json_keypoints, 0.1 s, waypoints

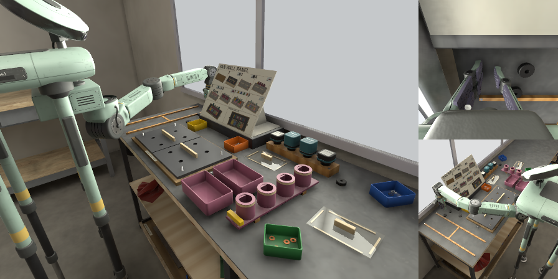R 881 213 22, 0 0 -100, -100 1 0, 24. Base. Camera 77 -1019 514, 48 77 -42, 83 -55 -7
{"arm": {"points": [880.8, 212.8, 141.7, 902.9, 212.4, 21.8, 859.3, 213.0, 21.7]}, "base": [0.0, 0.0, 0.000]}

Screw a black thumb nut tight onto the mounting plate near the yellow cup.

{"arm": {"points": [880.0, 213.9, 165.2, 901.7, 213.5, 45.2, 858.0, 213.9, 45.2]}, "base": [-0.3, 0.3, 0.000]}
